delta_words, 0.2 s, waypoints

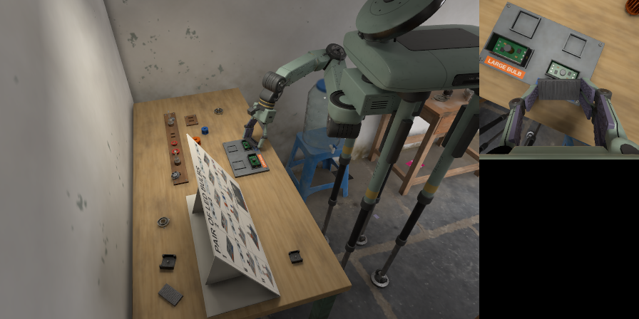R 38 744 988, -32 92 -23, -62 -2 78, 71. Base. Camera 1657, -2 65 76, 100 3 0

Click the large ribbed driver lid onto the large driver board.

R right 0 close 10 B500500500
